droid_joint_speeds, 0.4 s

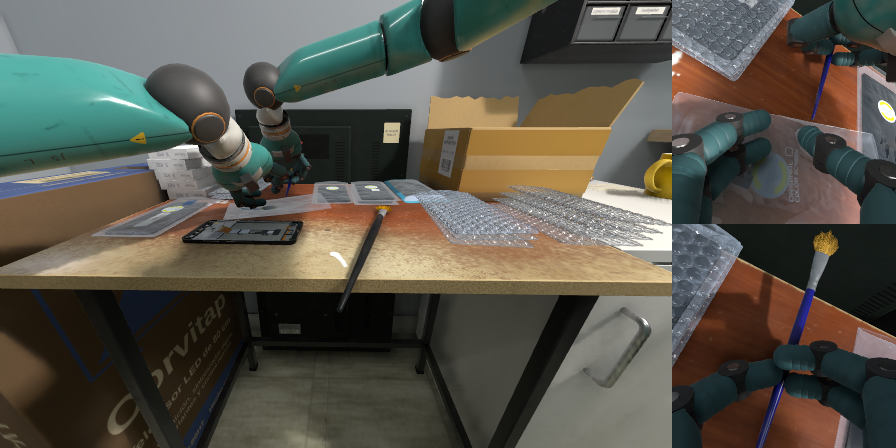R joints 104 73 -82 92 -124 76 -22, 659 -382 22, 42 -40 -81, -34 -90 27, 0, tips 0 -10 130, 12 2 129, -12 7 131. L joints 97 10 -63 78 -155 55 -13, 573 -271 28, 57 -58 -59, -42 -81 40, 19, tips 0 19 145, 12 -18 146, -12 -17 146. Torso joints 335. Camera 155 -64 142, 67 -64 -38, -69 -72 0

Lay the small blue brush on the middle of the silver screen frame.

[0.09, 0.03, 0.02, -0.02, -0.07, 0.07, -0.07, 1.00, 0.000, 0.000, 0.000, 0.000, 0.000, 0.000, 0.000, 0.000, 0.000, 0.00, 0.00, 0.00, 0.00, 0.00, 0.00, 0.00, 0.81, 0.000, 0.000, 0.000, 0.000, 0.000, 0.000, 0.000, 0.000, 0.000, 0.000]
